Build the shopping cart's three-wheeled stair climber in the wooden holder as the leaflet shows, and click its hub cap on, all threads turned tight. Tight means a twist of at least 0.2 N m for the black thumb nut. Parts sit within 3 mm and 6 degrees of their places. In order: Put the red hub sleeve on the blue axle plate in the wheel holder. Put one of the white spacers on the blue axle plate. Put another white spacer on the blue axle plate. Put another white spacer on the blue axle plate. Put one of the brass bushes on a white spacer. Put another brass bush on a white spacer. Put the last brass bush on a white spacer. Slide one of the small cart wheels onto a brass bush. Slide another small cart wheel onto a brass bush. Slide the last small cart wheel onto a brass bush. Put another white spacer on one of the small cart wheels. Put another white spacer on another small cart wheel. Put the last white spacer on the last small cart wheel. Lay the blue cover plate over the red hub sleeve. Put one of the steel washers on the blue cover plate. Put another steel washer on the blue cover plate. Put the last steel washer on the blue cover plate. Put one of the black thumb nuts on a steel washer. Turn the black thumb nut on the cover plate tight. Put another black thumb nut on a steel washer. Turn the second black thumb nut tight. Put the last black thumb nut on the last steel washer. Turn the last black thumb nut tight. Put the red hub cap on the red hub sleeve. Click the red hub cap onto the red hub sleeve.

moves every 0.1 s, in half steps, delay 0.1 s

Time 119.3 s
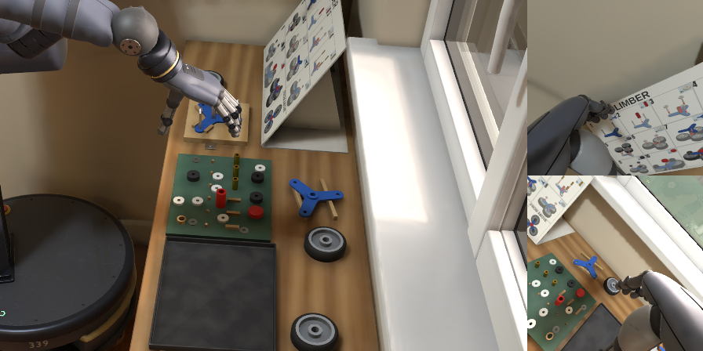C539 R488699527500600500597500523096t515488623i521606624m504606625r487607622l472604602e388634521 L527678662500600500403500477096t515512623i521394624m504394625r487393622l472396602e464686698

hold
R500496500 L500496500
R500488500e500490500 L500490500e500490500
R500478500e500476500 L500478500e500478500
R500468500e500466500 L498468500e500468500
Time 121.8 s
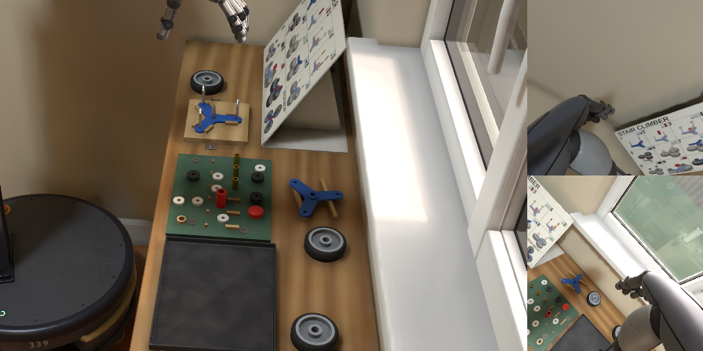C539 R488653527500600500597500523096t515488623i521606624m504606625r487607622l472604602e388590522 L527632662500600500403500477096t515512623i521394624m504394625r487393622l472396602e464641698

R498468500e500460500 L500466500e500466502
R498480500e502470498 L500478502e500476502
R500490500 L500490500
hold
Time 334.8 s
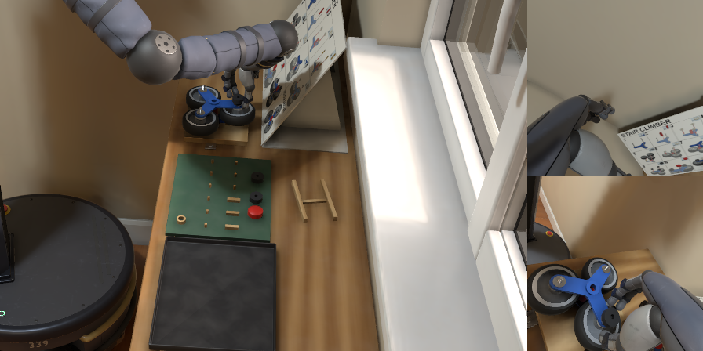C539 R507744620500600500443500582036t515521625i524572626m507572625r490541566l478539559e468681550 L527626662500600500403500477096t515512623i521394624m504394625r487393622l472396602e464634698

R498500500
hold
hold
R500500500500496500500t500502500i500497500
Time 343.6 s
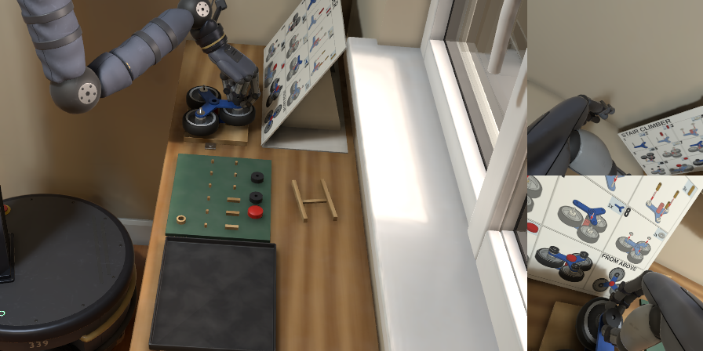C539 R507745620500600501591500458018t515529624i524563625m505563625r490542557l478542551e428713570 L527626663500600500403500477096t515512623i521394624m504394625r487393622l472396602e464634698

hold
hold
R498498500500500500500t503512497i499494498m501495498r500501499
Rt501505499i500497499m500498499
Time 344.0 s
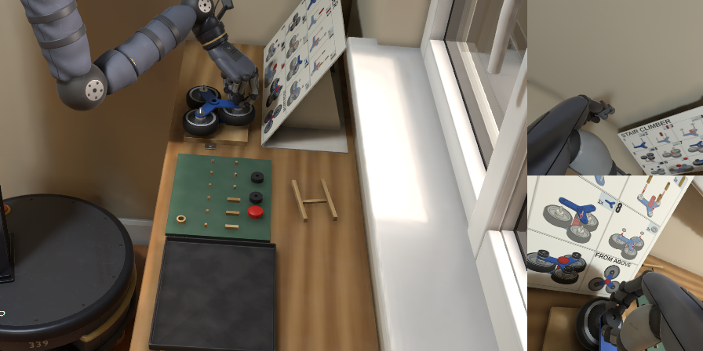C539 R507745620500600500588500453018t515529624i524563625m505563625r490542556l478542551e431713572 L527626662500600500403500477096t515512623i521394624m504394625r487393622l472396602e464634698

Rt500499500i500501500m500501500r500499500
Rt500498500i500502500m499502500r500499501
Rt500497500i499503500m500503500
Rt500496500i500504500m500504500
Rt500495500i500506500m500506500r500500503l500499503
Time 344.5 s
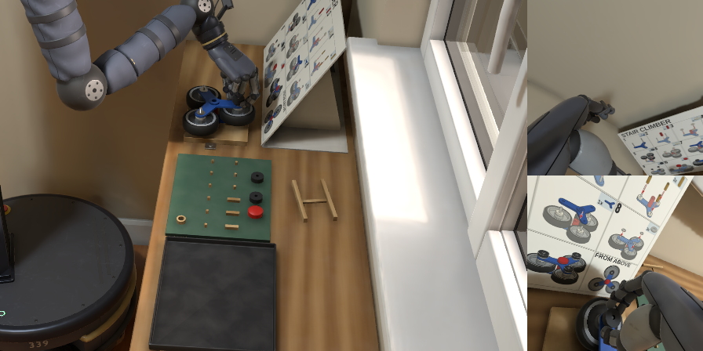C539 R507745620500600500588500453024t515526624i524566625m505566625r490542557l478542551e431713572 L527626662500600500403500477096t515512623i521394624m504394625r487393622l472396602e464634698

Rm501505500r500499503
Rr500497504l501498506
Rr500499506l501500503
R500500500500498500500l500500503
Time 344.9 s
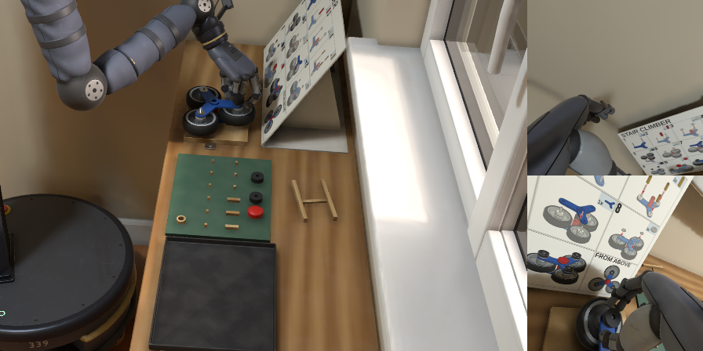C539 R507745620500600500588500453034t515522624i524571625m506571625r490539561l478540556e431713572 L527626662500600500403500477096t515512623i521394624m504394625r487393622l472396602e464634698

R500500500500466500500l500500502
R500500500500426500500r500500502
R500500498500404500500e515466389
R500500498500398500500r500500501l501500501
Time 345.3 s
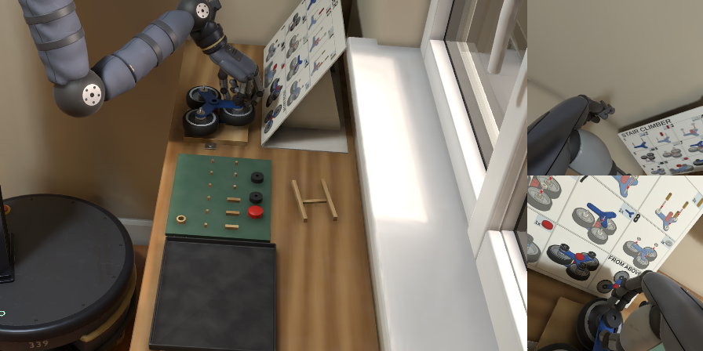C539 R507745620500600500599500485034t515522624i524571625m506572625r490540565l478540558e431711564 L527626663500600500403500477096t515512623i521394624m504394625r487393622l472396602e464634698

R500498500502398500500
R500498502502398500500
R500498500502400500500l500499501
R500498498502402502500
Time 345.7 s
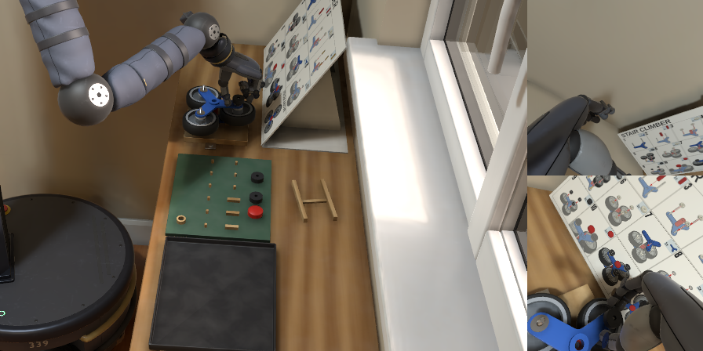C539 R507745620500600499583500556034t515522624i524571625m506572625r490540566l479540559e438700543 L527626662500600500403500477096t515512623i521394624m504394625r487393622l472396602e464634698

R502498498502404502500
R504498499502406500500
R502498500502406500500
R500498500502404502500
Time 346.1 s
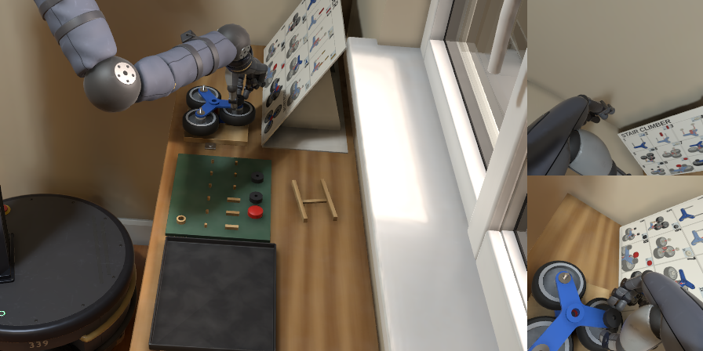C539 R507745620500600499527501596034t515522624i524571625m506572625r490540566l479539560e451686536 L527626662500600500403500477096t515512623i521394624m504394625r487393622l472396602e464634698

R500498502502402502500
R500498502500400500500
R502496502500418500500
R500498500500456500500
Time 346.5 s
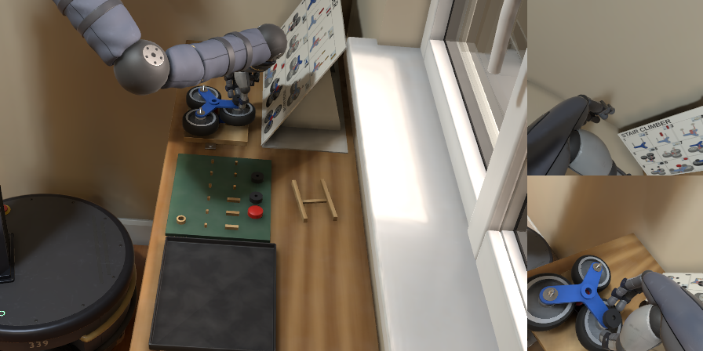C539 R507745620500600500457501591034t515522624i524571625m506572625r490540566l479539560e463683545 L527626662500600500403500477096t515512623i521394624m504394625r487393622l472396602e464634698

hold
hold
R500498500
hold
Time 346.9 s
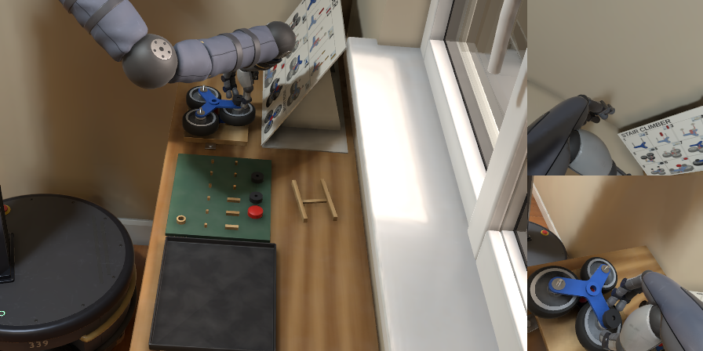C539 R507745620500600500448500585034t515522624i524571625m506572625r490540566l479539560e466683549 L527626662500600500403500477096t515512623i521394624m504394625r487393622l472396602e464634698

hold
hold
hold
R500500500
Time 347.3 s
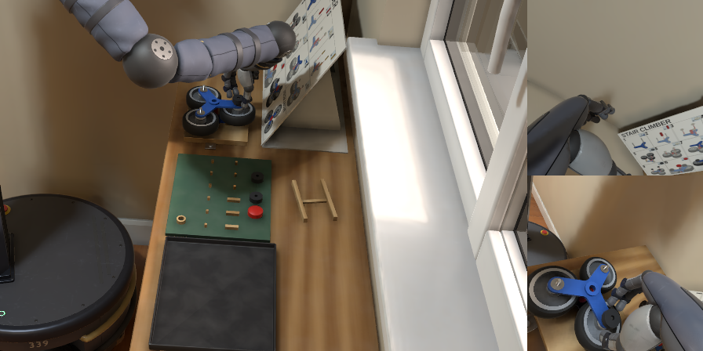C539 R507745620500600499448501585034t515522624i524571625m506572625r490540566l479539560e466683550 L527626662500600500403500477096t515512623i521394624m504394625r487393622l472396602e464634698

hold
hold
R500498500500470502500t500504500i500497500m500497500
R500498500500438502500t500505500i500495500m500495500
R502498502500424500500t500505500m500495500
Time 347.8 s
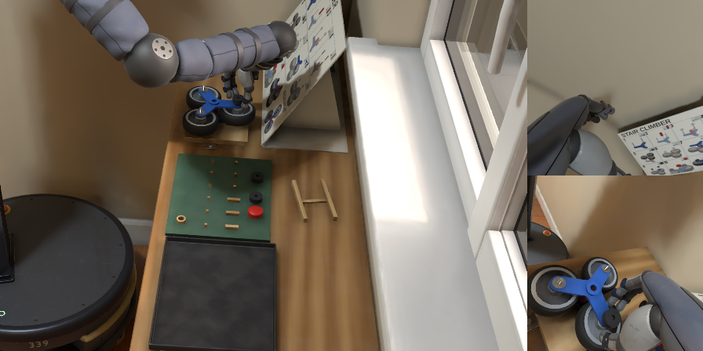C539 R507745620500600500441500581033t515523624i524571625m506571625r490540566l479539560e467682552 L527626662500600500403500477096t515512623i521394624m504394625r487393622l472396602e464634698

R500500502500424500500t500504500i500495500m500495500
R500498500500426500500t500504500i500495500m500495500
R500498500500438500500t500504500i500495500m500495500
R500500500500498500500t500501500i500499500m500499500e504494501
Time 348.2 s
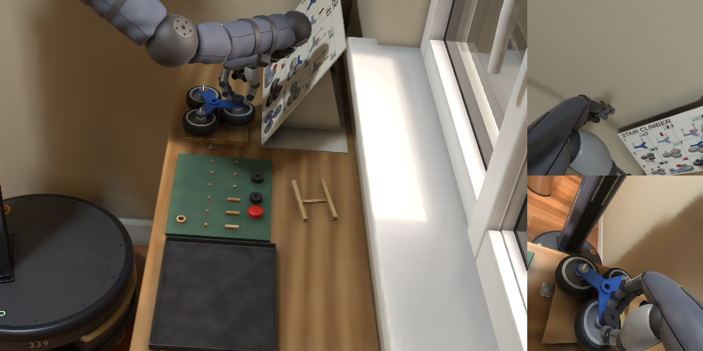C539 R507745620500600500407500537022t515528625i524565626m506565625r490540566l479539560e474679565 L528626663500600500403500477096t515512623i521394624m504394625r487393622l472396602e464634698

R500500500500564500500t500506498i499497499m500497498r500500499l500500499e481508448
R500500498500598500500t500512496i499495498m500495497r500500497l501500497
R500500498500604500500t501514496i499494498m500494497
R500500498500604500500t502511497r500500497l501501497
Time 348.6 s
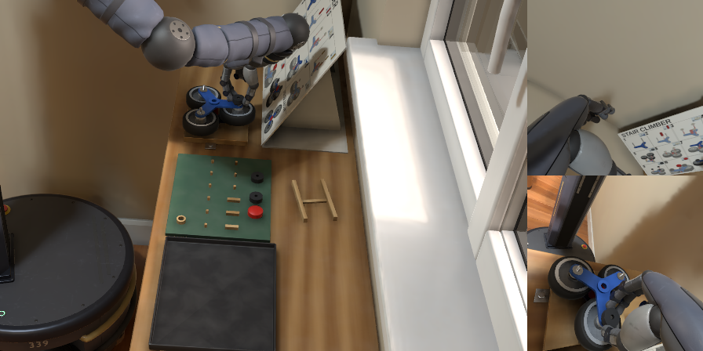C539 R507745620500600500422500562019t515529624i524564625m506564625r490540565l479539558e471680558 L527626662500600500403500477096t515512623i521394624m504394625r487393622l472396602e464634698

R500500500502604500500t503512497r500500497l501501497
R500500500502602500500i498494498m499494498
R500498500502598500500r500500497l500500498
R500498500500594500500l500500498
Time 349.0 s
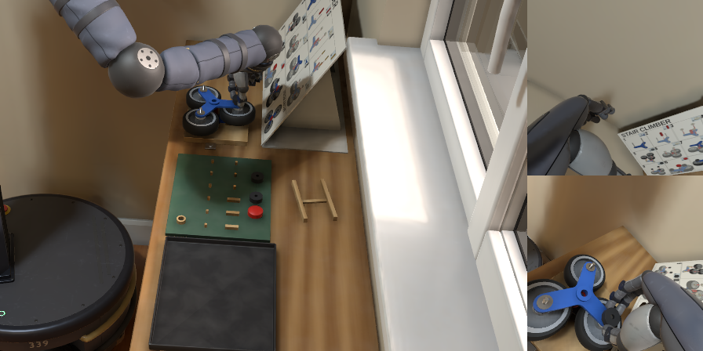C539 R507745620500600500486500599018t515530624i524564625m506563625r490540561l479540555e459684541 L527626662500600500403500477096t515512623i521394624m504394625r487393622l472396602e464634698

R500500502500590500500r500501497l500500498e454518472
R500500502500588500500
R500500502500588500500t501513496r500501498l500501499
R500500502500592498500
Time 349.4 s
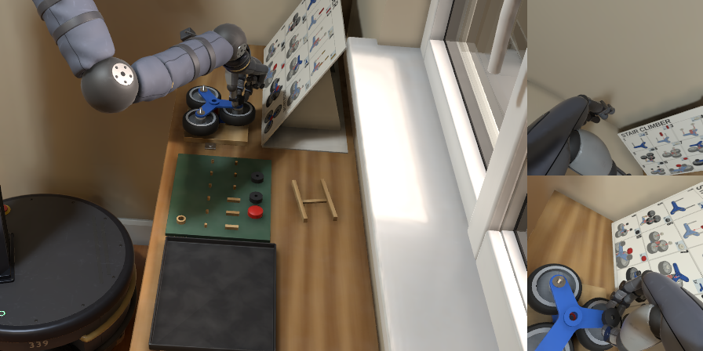C539 R507745620499600500551500586018t515530624i523564625m506563625r490540558l479540552e449687535 L527626662500600500403500477096t515512623i521394624m504394625r487393622l472396602e464634698

R500500502500598498500
R500500502500602500500r500501499l500501499
R502500502498604500500
R502500502498606500500
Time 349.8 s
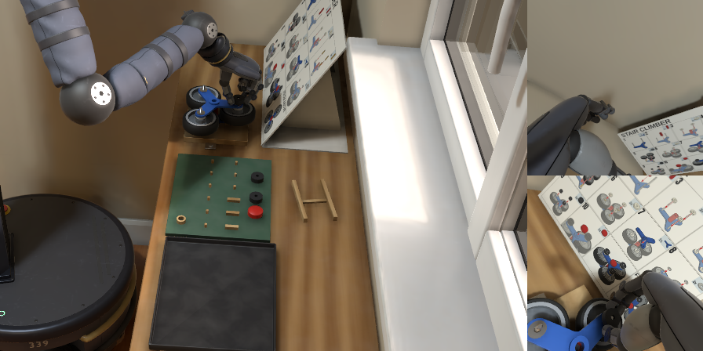C539 R507745620500600501594499534018t514529624i523564625m505563625r490541557l478541552e438701544 L527626662500600500403500477096t515512623i521394624m504394625r487393622l472396602e464634698

R502500502498606500500t503514496r499502499
R500500502498592500500
R500498502498554500500
hold
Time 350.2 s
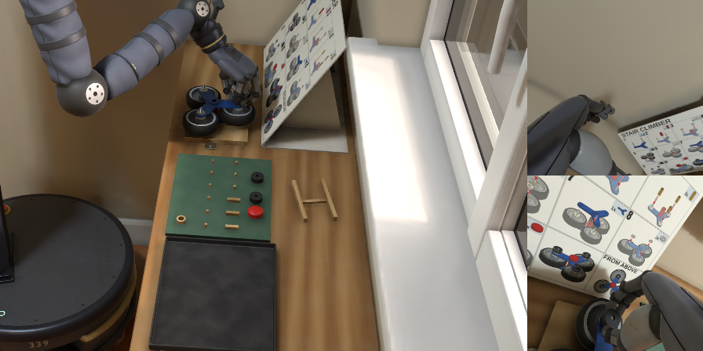C539 R507745620501600501592499462018t514529624i523563625m505563625r490543556l478542551e432711567 L527626662500600500403500477096t515512623i521394624m504394625r487393622l472396602e464634698

hold
R500500500498500502500
hold
hold
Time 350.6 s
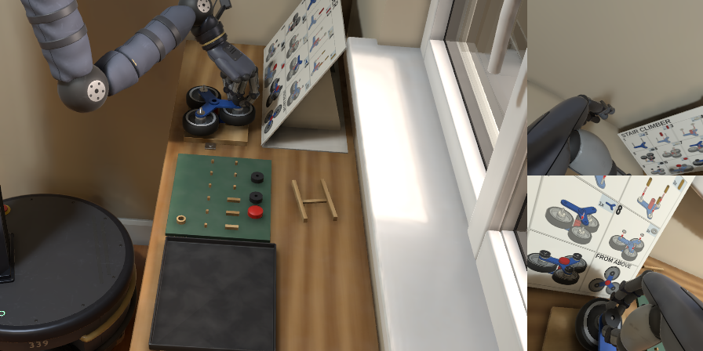C539 R507745620501600501589499454018t514529624i523563625m505563625r490543556l478542551e432712570 L527626662500600500403500477096t515512623i521394624m504394625r487393622l472396602e464634698

Rt502510498i500496499m500497499
Rt501503500i500499500m500499500
Rt500499500i500501500m500501500
Rt500498500i500502500m500502500
R500500502t500497500i500504500m500504500
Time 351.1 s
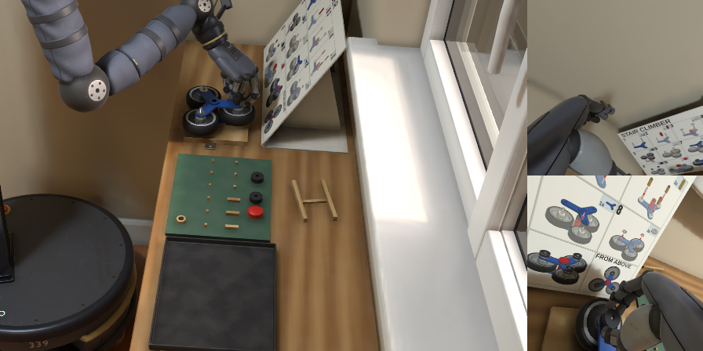C539 R507745620500600500589500454021t514527624i524564625m505564625r490543556l478542551e432712570 L527626662500600500403500477096t515512623i521394624m504394625r487393622l472396602e464634698

Rt500496500i500505500m500505500
Rt501495500i500505500m500506500r500499502l500499501
Ri500504500m501504500r500498506l501498505
Rt501498500m501503500r500499504l500499504
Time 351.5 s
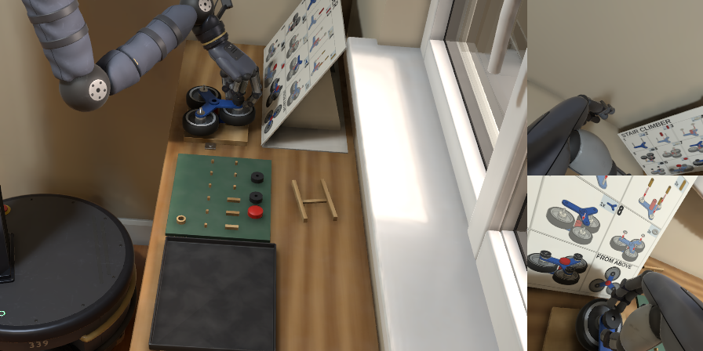C539 R507745620500600500589500455032t514523624i524570625m505570625r490542557l478541552e433712570 L527626662500600500403500477096t515512623i521394624m504394625r487393622l472396602e464634698

Rr500499506l500499503
R500500500500490500500r500499505l501498503
R500500500500456500500l501499503
R500500498500420500500e509474406
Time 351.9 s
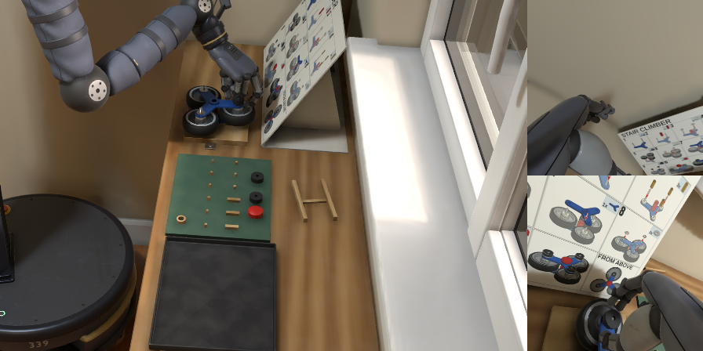C539 R507745620500600500592500461035t515522624i524571625m506572625r490540564l478538557e433711570 L527626663500600500403500477096t515512623i521394624m504394625r487393622l472396602e464634698

R500500498500402500500r500500501l500500501
R500498498502400500500l500500501
R500498500502400500500l500500501
R500498500502400500500
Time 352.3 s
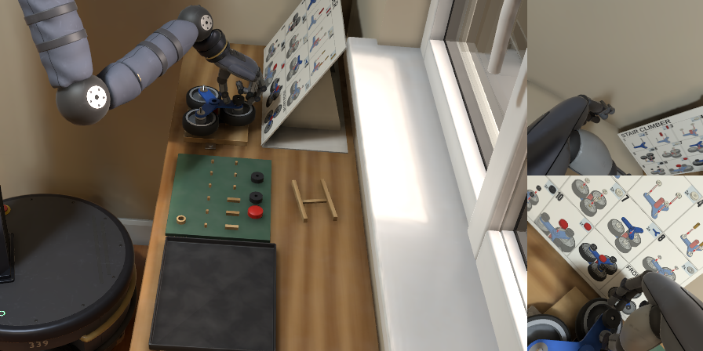C539 R507745620500600500596500529035t515522624i524571625m506572625r490540566l478538559e436704549 L527626662500600500403500477096t515512623i521394624m504394625r487393622l472396602e464634698

R500498500502400500500
R502498500502404502500
R502498498502408502500
R502498498502410500500e560448496
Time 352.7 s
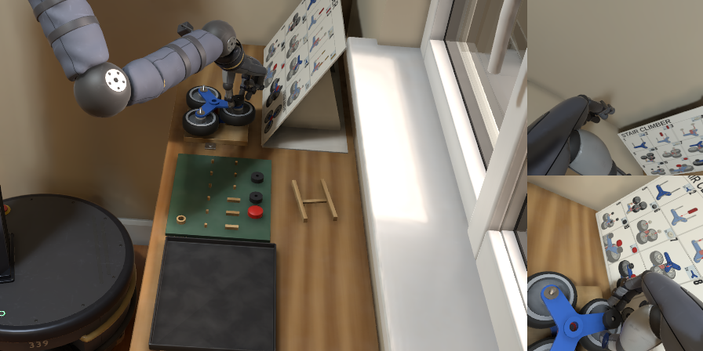C539 R507745620500600500553501584035t515522624i524571625m506572625r490540566l478539559e447690536 L527626662500600500403500477096t515512623i521394624m504394625r487393622l472396602e464634698

R502498500502410500500
R502498500502408500500
R500498502502404502500
R500498502500402502500
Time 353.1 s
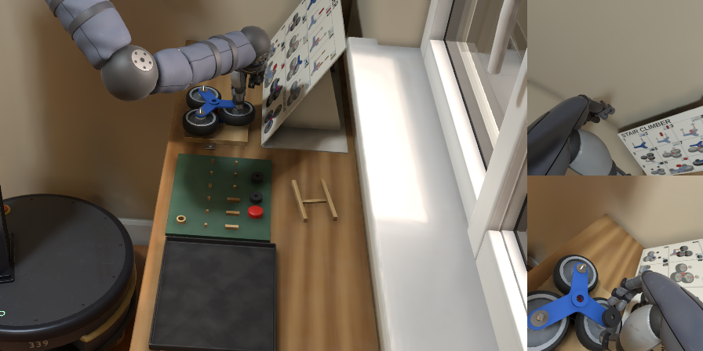C539 R507745620500600500489500599035t515522624i524571625m506572625r490540566l478539559e458682538 L527626662500600500403500477096t515512623i521394624m504394625r487393622l472396602e464634698

R500496502500424500500
R500498502500464500500
R500500500
hold
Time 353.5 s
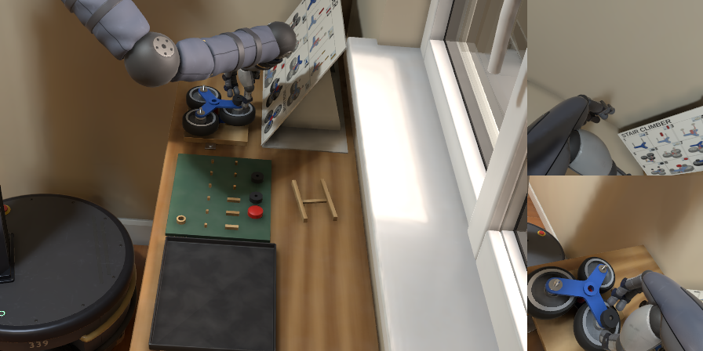C539 R507745620499600500449499586035t515522624i524571625m506572625r490540566l478539559e467681549 L528626663500600500403500477096t515512623i521394624m504394625r487393622l472396602e464634698

hold
hold
R500500500
hold
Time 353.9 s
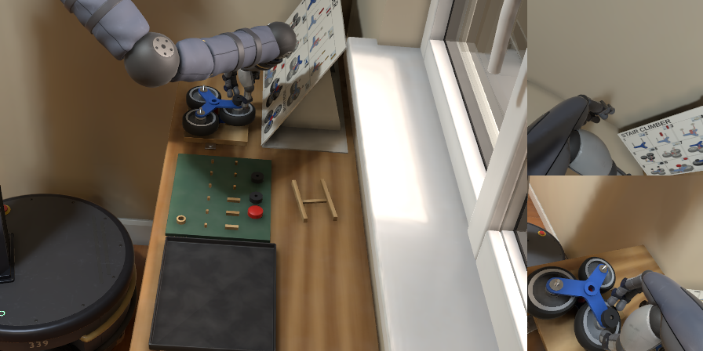C539 R507745620499600500449499586035t515522624i524571625m506572625r490540566l478539559e467681549 L527626662500600500403500477096t515512623i521394624m504394625r487393622l472396602e464634698

R500502498
hold
hold
hold
R498500500500454500500t500505500i500496500m500495500
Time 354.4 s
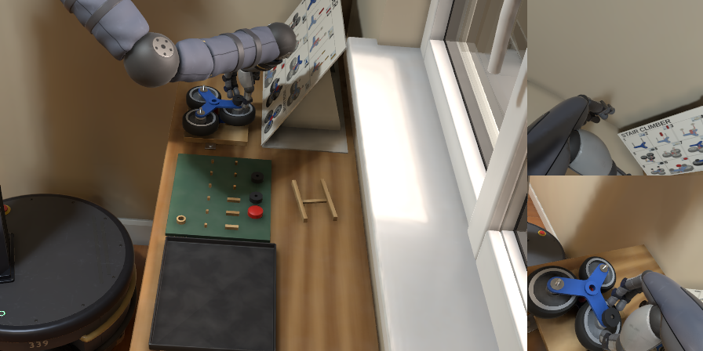C539 R507745620499600500449500586035t515522624i524571625m506572625r490540566l478539559e467681549 L527626662500600500403500477096t515512623i521394624m504394625r487393622l472396602e464634698

R498500500500408498500
R501496504500388498500t500505500i500496500m500495500
R501498504500400500500t500504500i500496500m500495500
R500498502500474500500t500504500i500496500m500495500
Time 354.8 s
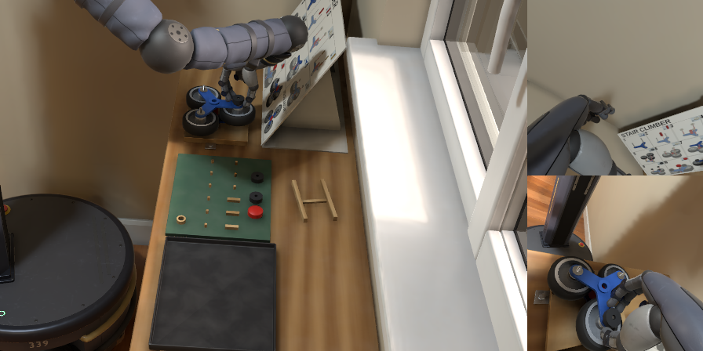C539 R507745619501600500413500549026t515526624i524568625m506567625r490540566l478539559e473679561 L527626662500600500403500477096t515512623i521394624m504394625r487393622l472396602e464634698

R498498498498554500500t500504500i500496500m500495500e482506456
R497500496500594500500t500499500i500501500m500498500
R500500498500602500500t502505499i499499500m500498499
R500500500500604500500t503511497i499496499m500496498r500500497l501501498
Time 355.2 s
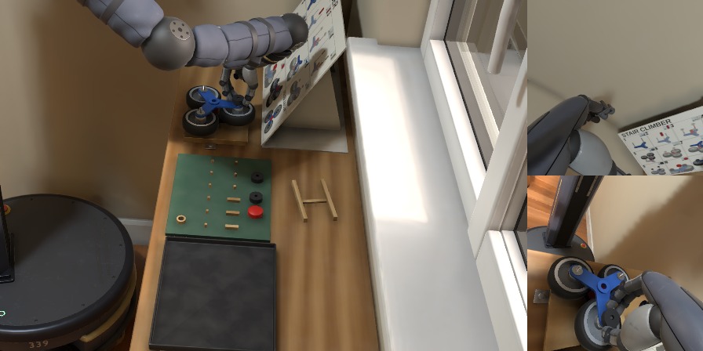C539 R507745620500600500422500563021t514528625i524565625m506563626r490540566l478539559e472680557 L527626662500600500403500477096t515512623i521394624m504394625r487393622l472396602e464634698

R500500500500604500500t503516496i499493498m499493497l501501497e446506417
R498498500502602500500t502514496r500500497
R498498500502600500500t502514496i499493498m500492497r500500497l501501498
R498498502502598500500m500493497l501501498e435532465
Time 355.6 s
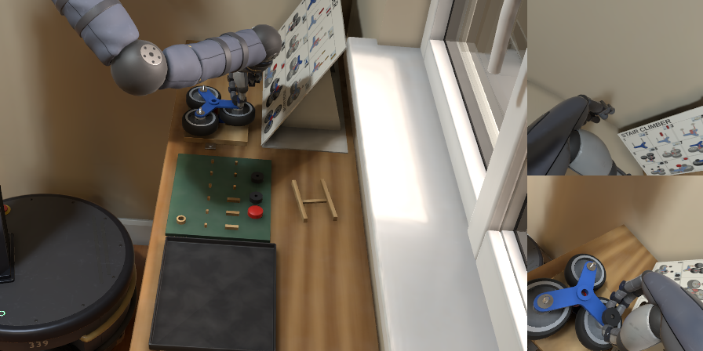C539 R507745619500600499487501599018t515530624i524564625m506563625r490540563l479540556e460682540 L528626663500600500403500477096t515512623i521394624m504394625r487393622l472396602e464634698

R499498504502600498500r500500497l500500498e413570496
R499498504500602498500l500500498e411580516
R500498502500600498500r500501497l500500498
R500498502500600498500
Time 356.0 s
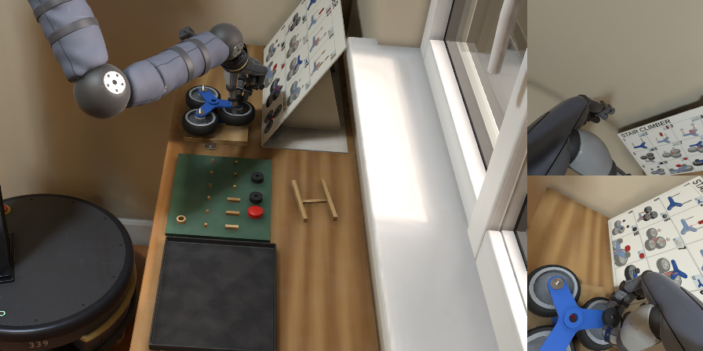C539 R507745620499600500556501583018t514530624i523564625m506563625r490540560l479540554e445693537 L527626662500600500403500477096t515512623i521394624m504394625r487393622l472396602e464634698

R500498502500602498500r500501498l500501498
R502498502500604498500
R502498502498604500500r500501498
R500498502498604500500
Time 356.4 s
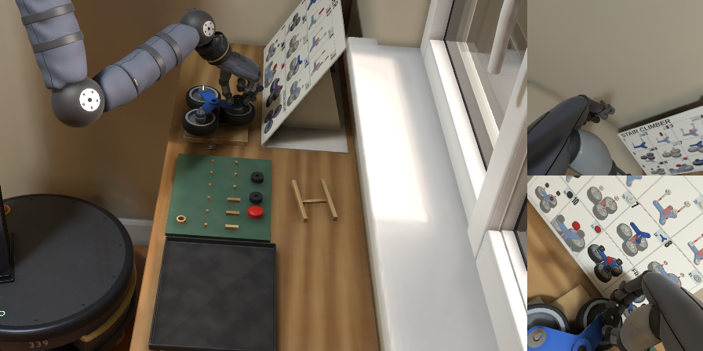C539 R507745620500600501597500524018t514530624i523564625m506563625r490541557l478541552e432706551 L527626662500600500403500477096t515512623i521394624m504394625r487393622l472396602e464634698

R500498502498602500500e497526607
R500498502498570498500e515508565
R500498502498530498500
hold
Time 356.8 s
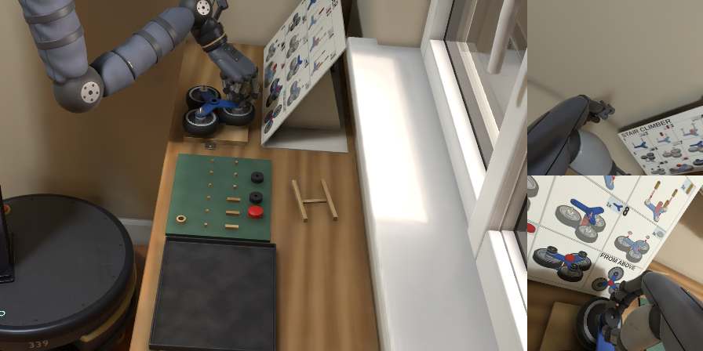C539 R507745620500600501591500459018t514530624i523564625m506563625r490542556l478541551e430713571 L527626663500600500403500477096t515512623i521394624m504394625r487393622l472396602e464634698

hold
Rt503510497i499496499m500495498r500501500
Rt501504499i500498499m500498499
Rt500499500i500501500m500501500r500499500
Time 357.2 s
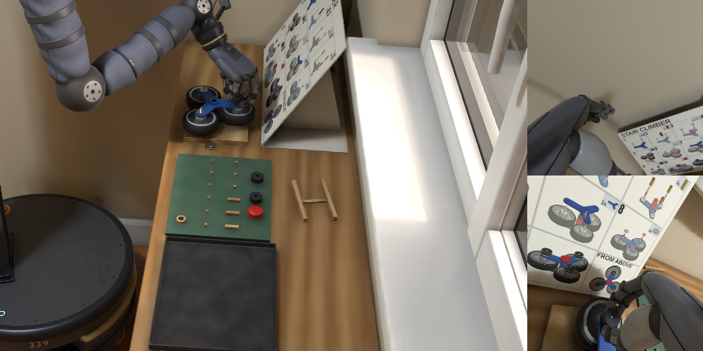C539 R507745620500600500590500456018t514529624i523564625m506563625r490542556l478541551e430713572 L527626662500600500403500477096t515512623i521394624m504394625r487393622l472396602e464634698

Rt500499500i500502500m500502500r500499500
Rt500498500i500503500m500503500
R500500500t500497500i500504500m500504500
Rt501494500i500505500m500507500r500500503l500500502
Rt501495500i500504500r500499504l500499503
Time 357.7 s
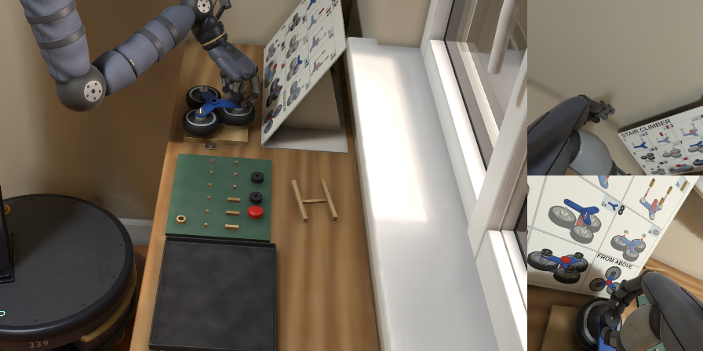C539 R507745620500600500590500456025t514526624i524567625m506566625r490542556l478541551e430713572 L527626662500600500403500477096t515512623i521394624m504394625r487393622l472396602e464634698

Rt501497500r500499507l501498504
Rl501499505
R500500500500498500500i500501500r500499504l500500503
R500500500500464500500r500500502l500500503
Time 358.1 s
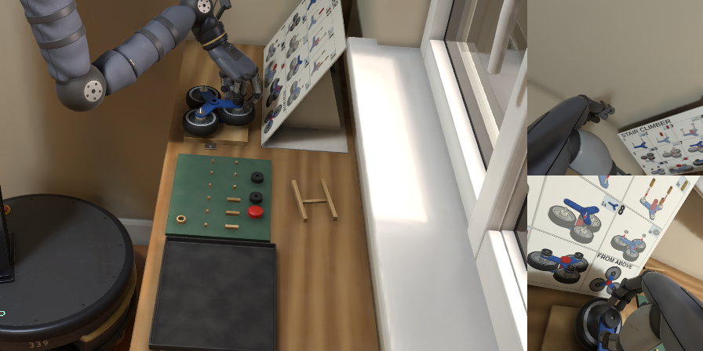C539 R507745620500600500590500456034t515522624i524571625m506572625r490541563l479539556e430713572 L527626662500600500403500477096t515512623i521394624m504394625r487393622l472396602e464634698

R500500500500422500500r500500502
R500500498500396500500e520460380
R500498498500390500500l500500501
R500498498500390500500
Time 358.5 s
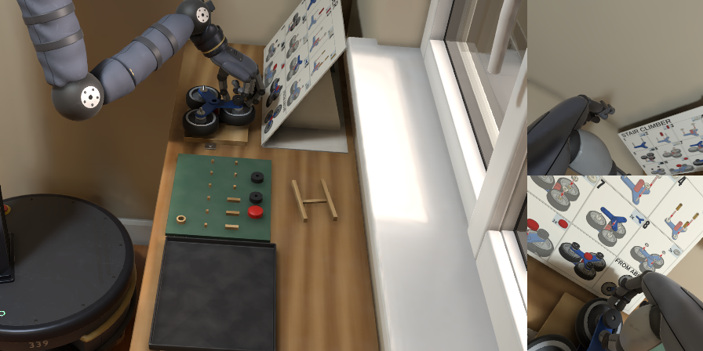C539 R507745620500600499600500502035t515521624i524572625m506572625r490540566l479539559e432709557 L527626663500600500403500477096t515512623i521394624m504394625r487393622l472396602e464634698

R498498502502390502500
R500498502502396502500
R502498498502404500500
R502498498502408500500
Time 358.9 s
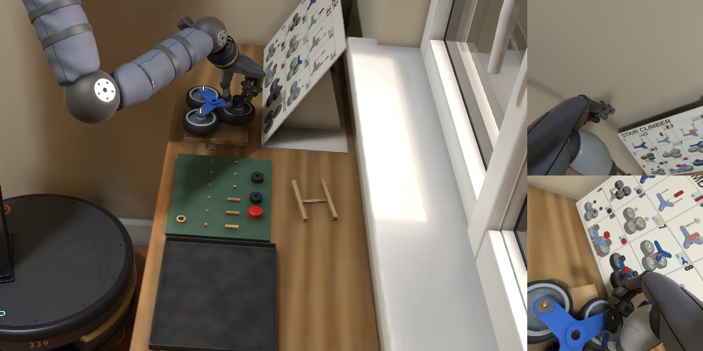C539 R507745620500600499569501572035t515521624i524572625m506572625r490540566l478539559e443694538 L527626662500600500403500477096t515512623i521394624m504394625r487393622l472396602e464634698

R502496498502408502500
R502496500502408502500
R500498502502402502500
R500498502502402502500
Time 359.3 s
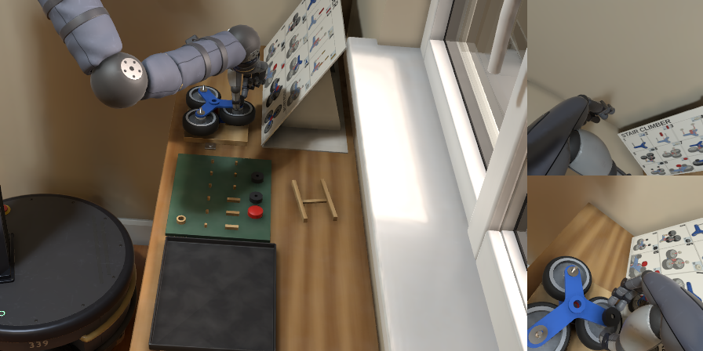C539 R507745619500600499509501600035t515521624i524572625m506572625r490540566l478539559e455685538 L527626662500600500403500477096t515512623i521394624m504394625r487393622l472396602e464634698

R500498502502434500500
hold
R498500498
hold
